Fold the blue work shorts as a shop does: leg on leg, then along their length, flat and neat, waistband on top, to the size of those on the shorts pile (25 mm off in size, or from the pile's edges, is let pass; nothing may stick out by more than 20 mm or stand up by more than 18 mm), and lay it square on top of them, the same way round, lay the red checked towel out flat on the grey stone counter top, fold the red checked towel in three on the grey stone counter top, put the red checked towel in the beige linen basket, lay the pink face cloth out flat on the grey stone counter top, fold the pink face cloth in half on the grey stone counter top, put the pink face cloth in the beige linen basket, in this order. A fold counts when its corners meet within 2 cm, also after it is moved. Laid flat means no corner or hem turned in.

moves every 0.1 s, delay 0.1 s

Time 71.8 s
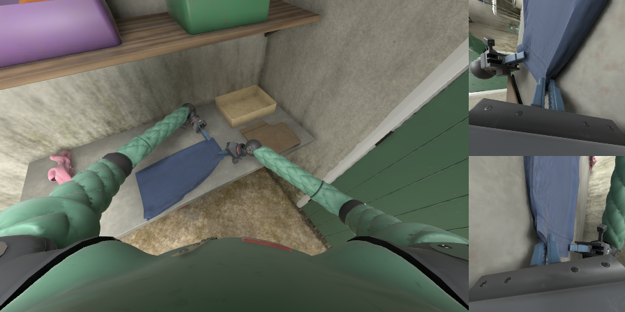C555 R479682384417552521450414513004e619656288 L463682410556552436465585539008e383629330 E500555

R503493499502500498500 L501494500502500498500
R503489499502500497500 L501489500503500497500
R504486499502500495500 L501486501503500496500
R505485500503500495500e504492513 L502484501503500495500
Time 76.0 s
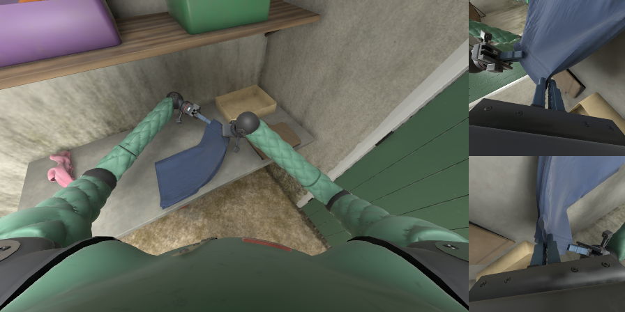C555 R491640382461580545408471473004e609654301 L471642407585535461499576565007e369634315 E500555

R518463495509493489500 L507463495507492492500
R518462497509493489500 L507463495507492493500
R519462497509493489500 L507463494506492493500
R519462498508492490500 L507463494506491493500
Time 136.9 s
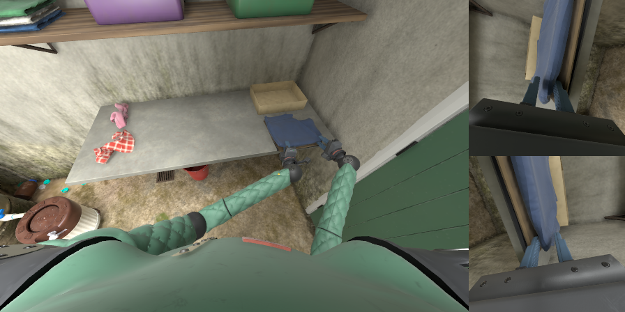C554 R625672401475524594494403523030e577681241 L574671392512523597498597477029e454673284 E500555

R506492474 L497493472e497505487
R505492477 L497492476e499503489
R504493482 L497494482e500502492
R502495490 L497496490
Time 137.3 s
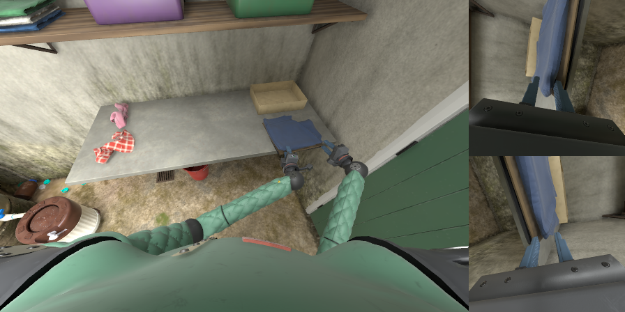C554 R628669390476525594494403524030e578680233 L573669381512524596497597476030e452675278 E500555

hold
hold
R499499499
hold
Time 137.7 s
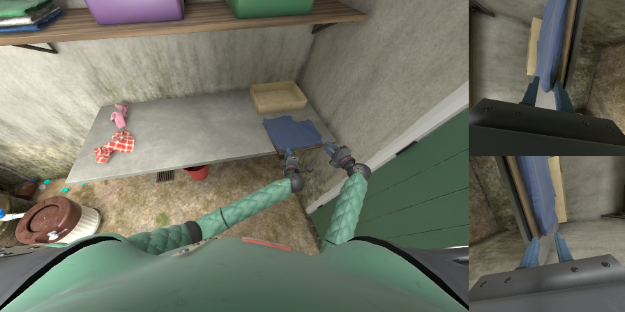C554 R629669388475525594494403524030e578680231 L572669379512524596497597476030e451676277 E500555

L500498498
L500498498
R499498498 L500498498
hold
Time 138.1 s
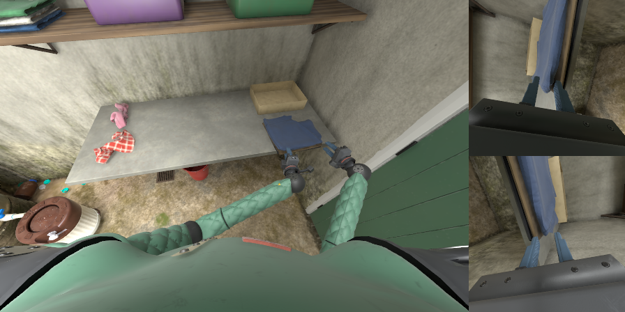C554 R629669388475524594494403524030e578680231 L572669378512524596497597476030e451676276 E500555

hold
hold
R497500498500501500497 L500501497500500500497
R496503497501501500491 L501504496
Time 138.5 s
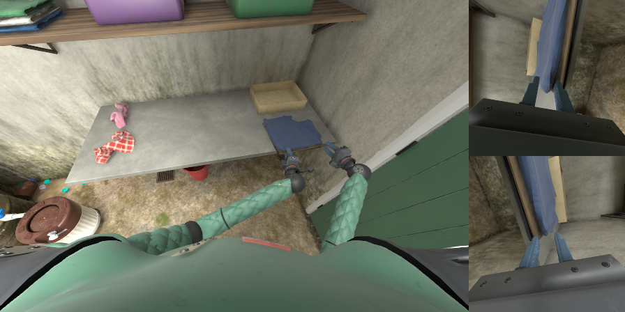C554 R628669388476525594494403524030e578680230 L572669378512524596497597476030e451676276 E500555

R495506495 L501507494501499500492
R494508494501501500493 L502508493501499500488
R493509493501501500500 L502510493501499500500
R493510494502501500493 L502510494502499500493
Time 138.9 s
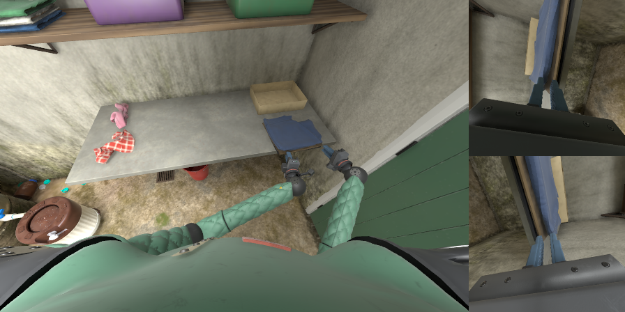C554 R626673386477523595494403523014e575681228 L574672376511523597497597477015e452676274 E500555

R492510495502502501500 L502510495502498500500e505499501
R492509497 L502510497
R491509499501501500500 L502509500
R490509500501500500495 L502509502500500500494
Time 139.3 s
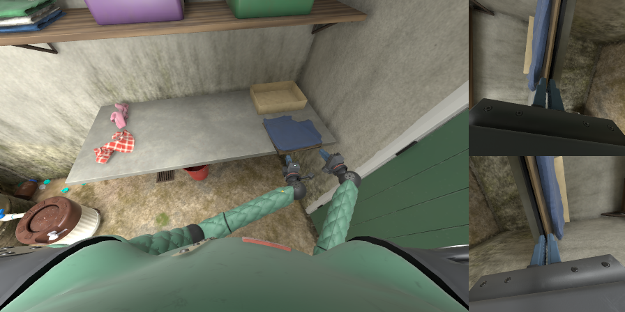C554 R623677385479521595496402521005e569681226 L575678375509521597498598479005e453677273 E500555

R490507503500500500500 L501507504
R490504506 L500505507
R492501510 L499502509
R494500511 L498499511
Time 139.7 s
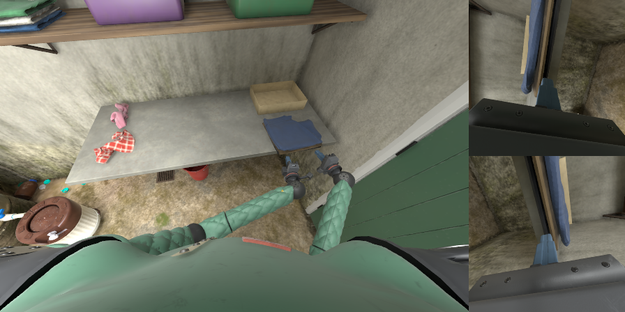C554 R619681387479521595496402520000e566681226 L575681377509521597498598479000e455676274 E500555

R496498510 L498498509
R497498507 L498498507
R498498504 L498498504
R499498503 L499498504e502498508
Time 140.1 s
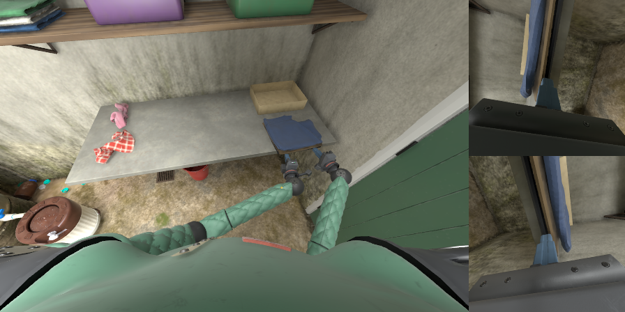C554 R618681391479521595496402520000e566682230 L575681381509521597498598479000e455676276 E500555

R500498504 L499499506e502497509
R500498506 L499499508e504497508
R500498507 L500499509e504497508
R500498507 L500498509
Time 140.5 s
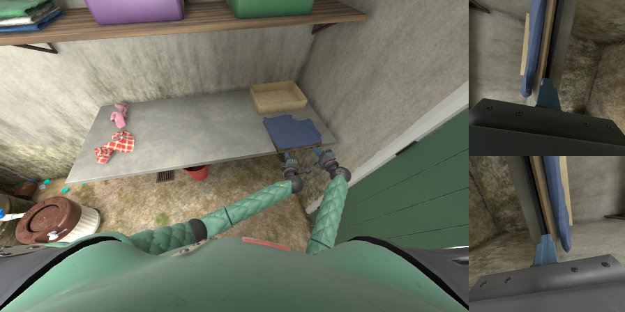C554 R619681394479521595495402520000e567682232 L575681384509521597498598479000e455675278 E500555

R500498507 L499498508
R500498506 L499498508
R500498506 L500498508
R501498507 L500498508
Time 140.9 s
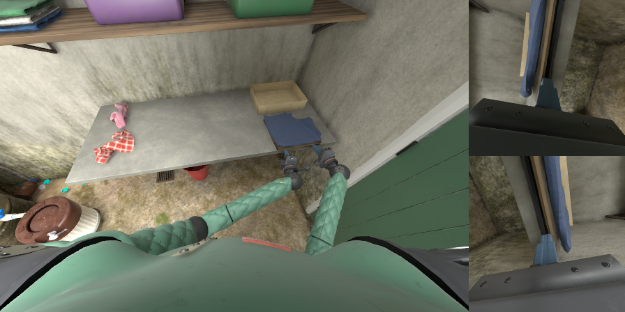C554 R619681397479521595496402520000e568682235 L575681388509521597498598479000e456674280 E500555

R501498507 L500498509
R500498507e500499512 L499498509
R500498506 L499498508
R500498506 L500498508
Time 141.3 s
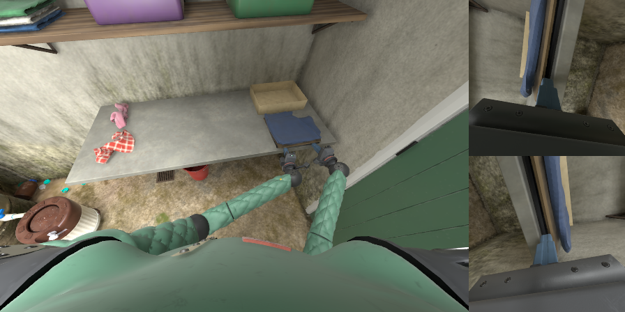C554 R619681400479521595496402520000e568682238 L575681392509521597498598479000e457673282 E500555

R500498505 L500498507
hold
R500497496 L500498496e501499504
R501497489 L501497489
